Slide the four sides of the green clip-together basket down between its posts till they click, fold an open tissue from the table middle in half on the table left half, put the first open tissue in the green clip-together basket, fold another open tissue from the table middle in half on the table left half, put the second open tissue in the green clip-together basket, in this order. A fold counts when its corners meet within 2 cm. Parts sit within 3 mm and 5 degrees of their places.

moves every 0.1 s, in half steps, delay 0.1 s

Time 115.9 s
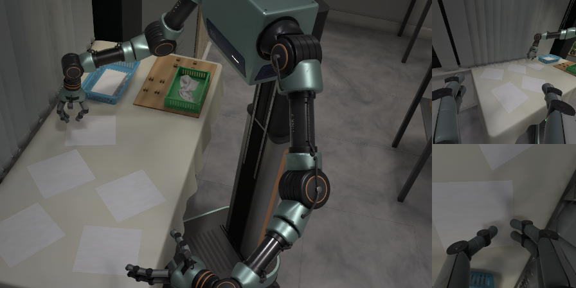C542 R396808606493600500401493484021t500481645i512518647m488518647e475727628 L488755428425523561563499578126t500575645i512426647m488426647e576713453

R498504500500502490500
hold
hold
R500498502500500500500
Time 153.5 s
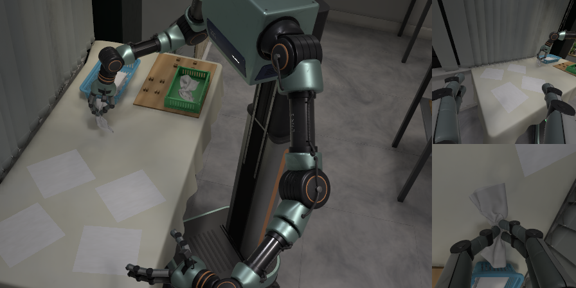C542 R420801610476597494405475479000t500485645i512500646m488501646e504727652 L489755428425523562563499578126t500575645i512426647m488426647e576713453

R539472491487476527500i500499499
R539476491487476527500t500501499
R541476490487476527500
R539476491489476527500i500499500
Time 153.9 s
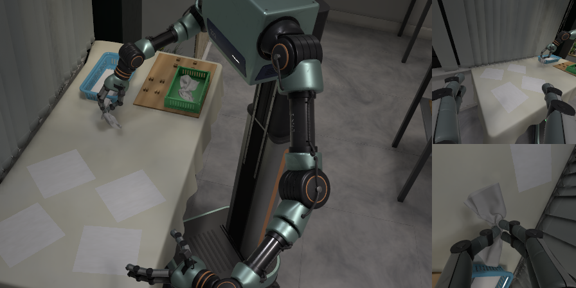C542 R428793607457588478419452466000t500485645i512499646m488500646e515719664 L489755428425523562563499578126t500575645i512426647m488426647e576713453

R537476491489476527500t500501500
R535478491488478525500
R531482492490480520500
R522488496492486514500
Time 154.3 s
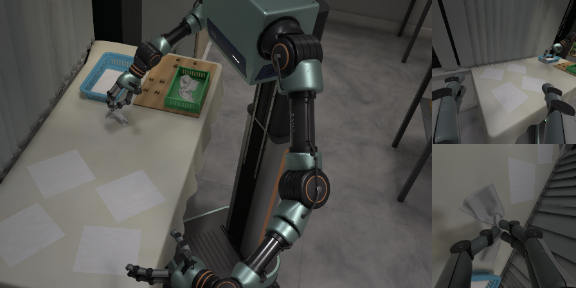C542 R435788604447576463436435459000t500485645i512499646m488500646e522711672 L489755428425523562563499578126t500575645i512426647m488426647e576713453

R514492497496492509500
hold
hold
hold
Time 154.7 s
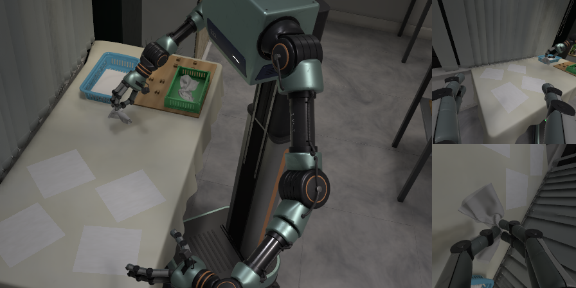C542 R438786603444571457444429457000t500486645i512499646m488500646e525708674 L489755428425523562563499578126t500575645i512426647m488426647e576713453

hold
hold
R501500504
hold
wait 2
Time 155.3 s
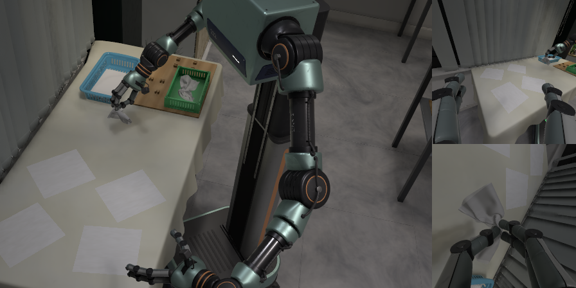C542 R438786603444571457444430457000t500486645i512499646m488500646e525708674 L489755428425523562563499578126t500575645i512426647m488426647e576713453

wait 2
B500500495
B499500486
B498501474
B497501463
B497501454
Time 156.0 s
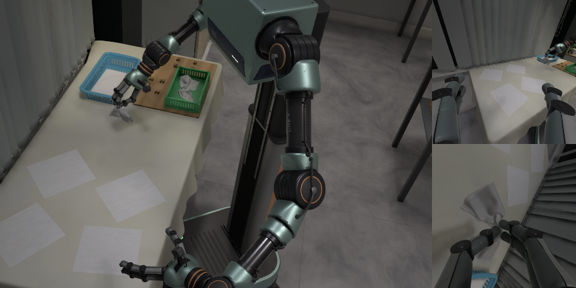C542 R439786606443571459443430458000t500486645i512499646m488500646e529708675 L485755430426523564565499576126t500575645i512426647m488426647e572713452

B497501444
B496502436
B496502430
B495502425
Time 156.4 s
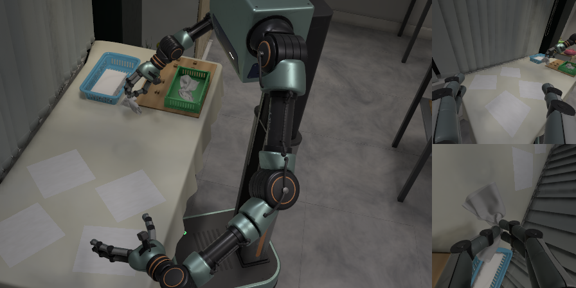C542 R449786625437571469436430469000t500486645i512499646m488500646e548708678 L464755444438523575577499564126t500575645i512426647m488426647e554713451

B495503421
B495503419
B495502419
B495502422
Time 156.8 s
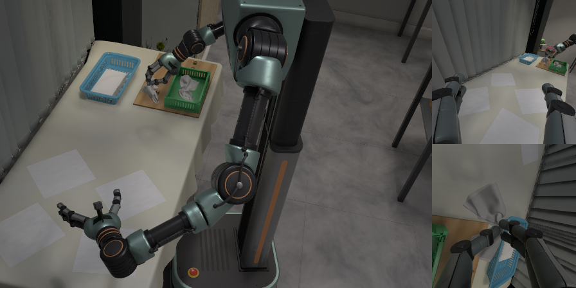C542 R467786648431571484431430484000t500486645i512499646m488500646e575708676 L440755467457523587590499544126t500575645i512426647m488426647e529713454

B495502424
B496502428
B496502435
B496502442
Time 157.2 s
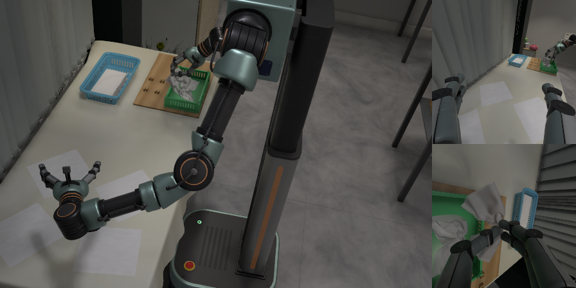C542 R490786665430571500429430500000t500486645i512499646m488500646e601708668 L422755496478523595597499523126t500575645i512426647m488426647e506713462

B497501450
B498501460
B498501470
B498501481
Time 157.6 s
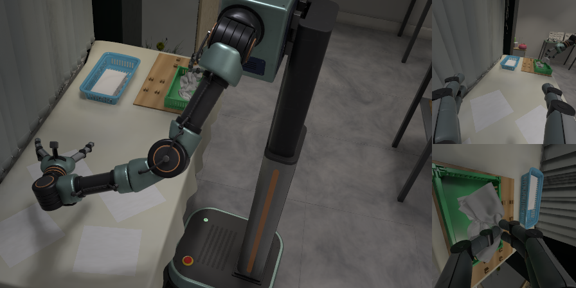C542 R506786674430571511430429511000t500486645i512499646m488500646e617708660 L414755516493523597600499508126t500575645i512426647m488426647e492713470

B499500492
hold
hold
hold
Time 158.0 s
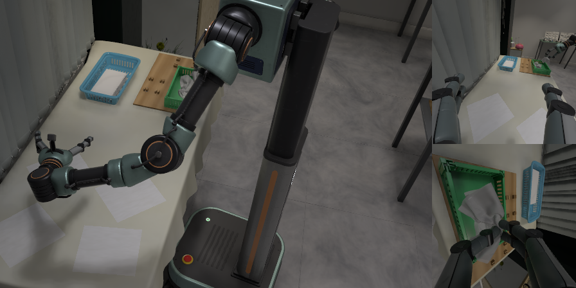C542 R510786675431571513430429513000t500486645i512499646m488500646e621708658 L413755521496523597600499504126t500575645i512426647m488426647e489713473

hold
R500508500500500498500
R498518500499500496500
R496534501499500492500
R492548500498498490500
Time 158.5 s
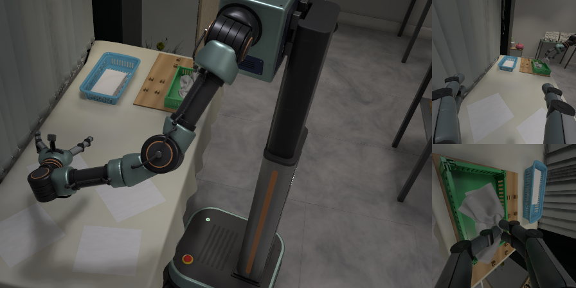C542 R510788675432572513429431513000t500486645i512499646m488500646e619710656 L413755521496523597600499504126t500575645i512426647m488426647e489713473

R486556501497498486500
R480556504497498484500
R476548504497500484500
R474542505497500484500
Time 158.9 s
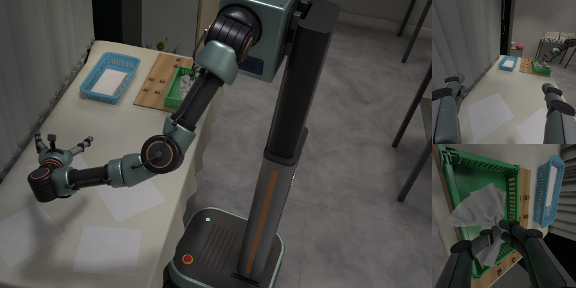C542 R507800676439578511423438514000t500486645i512499646m488500646e611719649 L413755521496523597600499504126t500575645i512426647m488426647e489713473

R472536505497500486500
R474528505498500488500
R476524504498500490500
R478520504499500492500
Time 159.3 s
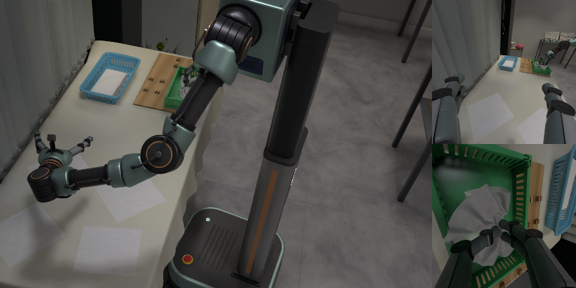C542 R501808677447584509417446515000t500486645i512499646m488500646e601727646 L413755521496523597600499504126t500575645i512426647m488426647e489713473

R484514503499500494500
R492508501
R496502501
hold
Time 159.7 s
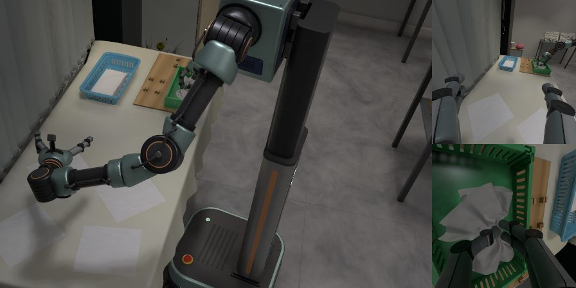C542 R497812677450586509415450515000t500485645i512499646m488500646e594730645 L413755521496523597600499504126t500575645i512426647m488426647e489713473

hold
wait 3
Ri500501500m500501500
Rt500501500i500507500m500506500
Ri500512500m500511500
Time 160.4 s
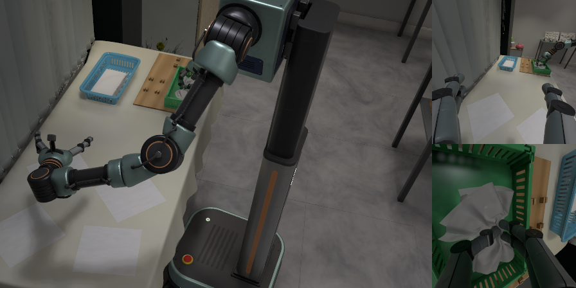C542 R497812677450586509415450515000t500486645i512500646m488501646e594730645 L413755521496523597600499504126t500575645i512426647m488426647e489713473

Ri500512501m500511501
Ri500508501
hold
R502498502
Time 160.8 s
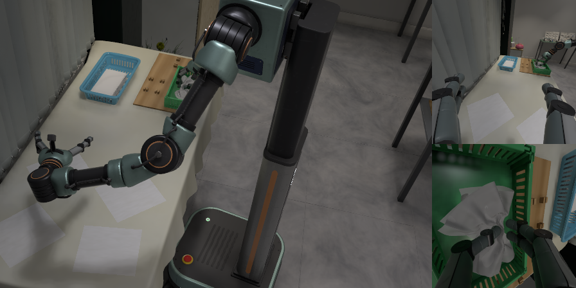C542 R497812677450586509415450515008t500486645i512511647m488511646e594730645 L413755521496523597600499504126t500575645i512426647m488426647e489713473

hold
R502496500
R504492499
R508486500
R512478500
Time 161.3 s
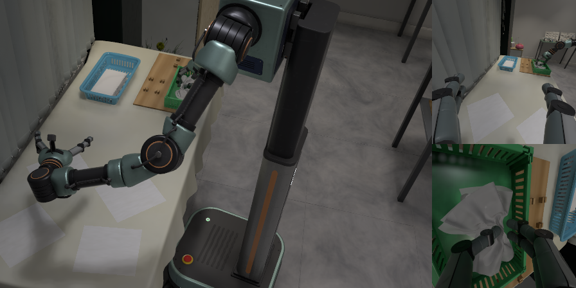C542 R497811677450586509415450515009t500486645i512512647m488512647e594729645 L413755521496523597600499504126t500575645i512426647m488426647e489713473

R516468497
R520458496
R524450496
R524442496
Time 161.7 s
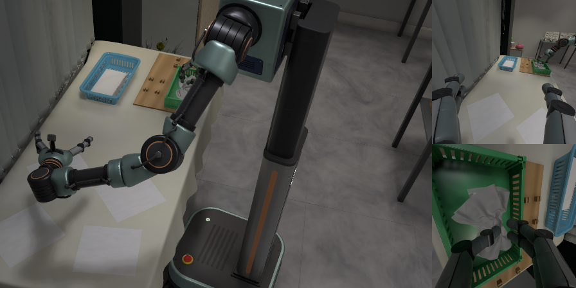C542 R500805677451586509415450515009t500486645i512512647m488512647e600727647 L413755521496523597600499504126t500575645i512426647m488426647e489713473

R522434498500500502500
R522434500501500506500t500498501i500502500m500502500
R522440498502500512500t500490501i500511500m500510500
R522448498504500520500t500482501i500519500m500518500
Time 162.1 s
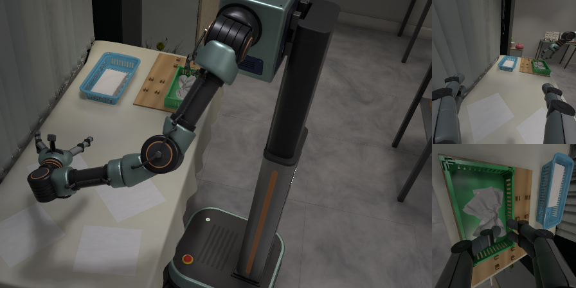C542 R505790676448585509416447515011t500485645i512513647m488513647e609719655 L413755521496523597600499504126t500575645i512426647m488426647e489713473

R522462496503500526500t500482500i500518500m500518500
R520474496503500528500
R514484497504500524500
R508490499503500516500
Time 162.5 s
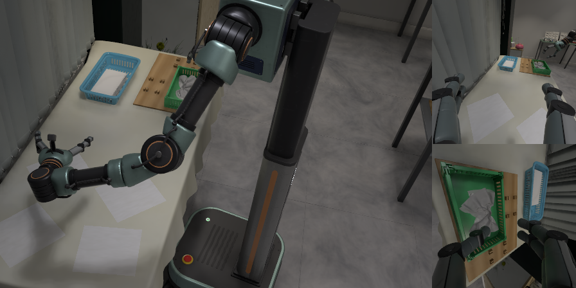C542 R509783675434575512427433513048t500467646i512532647m488531647e619707662 L413755521496523597600499504126t500575645i512426647m488426647e489713473

R506496499501500508500
R504498499
hold
hold
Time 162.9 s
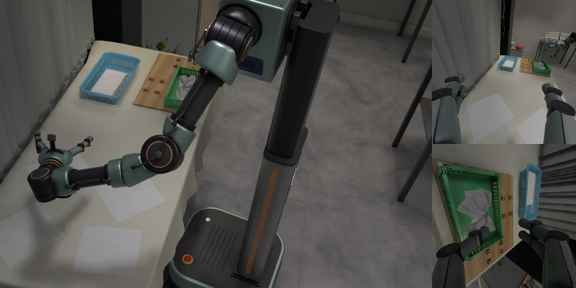C542 R509782675431571512430430513050t500466646i512533647m488533647e621704662 L413755521496523597600499504126t500575645i512426647m488426647e489713473

hold
hold
hold
hold
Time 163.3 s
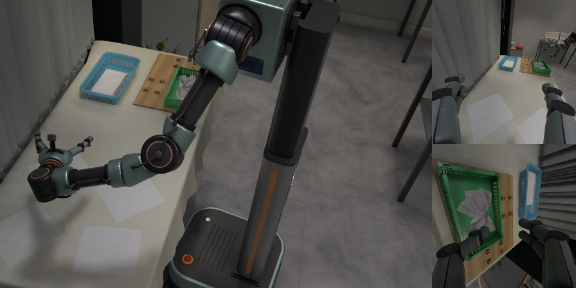C542 R509782675431571512430430513050t500466646i512533647m488533647e621704662 L413755521496523597600499504126t500575645i512426647m488426647e489713473

hold
hold
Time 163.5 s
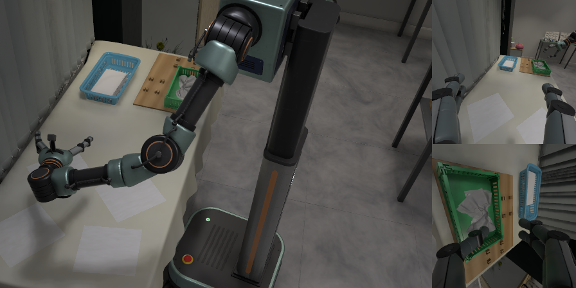C542 R509782675431571512430430513050t500466646i512533647m488533647e621704662 L413755521496523597600499504126t500575645i512426647m488426647e489713473

hold
hold
hold
hold
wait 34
done
